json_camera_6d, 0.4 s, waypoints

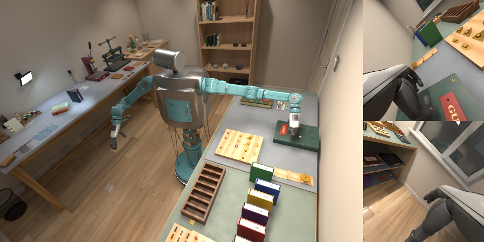R -433 149 1325, 15 76 63, -37 64 -68, 96, tips 15 -12 123, 21 106 124, 4 106 125. L 694 81 1198, 15 77 61, 23 -63 74, 16, tips 17 -25 106, 17 -69 107, 6 -44 73. Base. Camera 1014, -15 -76 -63
{"right": {"position": [-0.433, 0.149, 1.325], "rotation": [0.917, 0.130, -0.378, -0.369, 0.639, -0.675], "gripper": 0.096, "thumb": [0.015, -0.012, 0.123], "index": [0.021, 0.106, 0.124], "middle": [0.004, 0.106, 0.125]}, "left": {"position": [0.694, 0.081, 1.198], "rotation": [-0.961, -0.026, 0.276, 0.229, -0.631, 0.741], "gripper": 0.016, "thumb": [0.017, -0.025, 0.106], "index": [0.017, -0.069, 0.107], "middle": [0.006, -0.044, 0.073]}, "base": [0.000, 0.000, 0.000]}

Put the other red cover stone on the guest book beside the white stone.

{"right": {"position": [-0.433, 0.149, 1.325], "rotation": [0.917, 0.130, -0.378, -0.369, 0.639, -0.675], "gripper": 0.096, "thumb": [0.015, -0.012, 0.123], "index": [0.021, 0.106, 0.124], "middle": [0.004, 0.106, 0.125]}, "left": {"position": [0.575, 0.083, 1.222], "rotation": [-0.763, -0.315, 0.565, 0.633, -0.545, 0.550], "gripper": 0.016, "thumb": [0.017, -0.025, 0.106], "index": [0.017, -0.069, 0.107], "middle": [0.006, -0.044, 0.074]}, "base": [0.000, 0.000, 0.000]}
